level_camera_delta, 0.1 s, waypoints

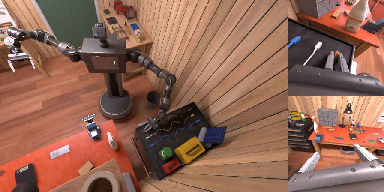R -813 912 667, 43 44 -79, -77 -27 -57, 110. L 135 1265 325, -64 54 -54, -64 0 77, 14. Base. Camera 1280, 8 88 47, 100 -9 0

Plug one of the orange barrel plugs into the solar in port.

R501500499 L501502499500500500488 B500500500
